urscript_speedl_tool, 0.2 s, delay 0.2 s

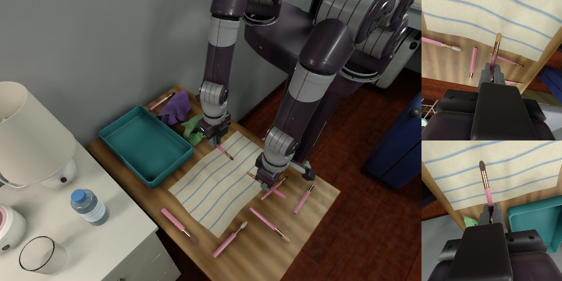R 0 684 507, 0 100 1, -75 1 -66, 10. L 155 683 347, 0 100 0, 63 0 78, 10. Base. Camera 790, -2 80 60, 100 2 0

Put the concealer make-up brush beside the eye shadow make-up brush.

speedl(in_tool([0.003, 0.001, 0.000, 0.00, 0.00, 0.00]), a=5) # right
rq_move(235) # right
speedl(in_tool([-0.002, -0.002, 0.001, 0.00, 0.00, 0.00]), a=5) # left
rq_move(235) # left
set_base([0.174, 0.036, 0.20])
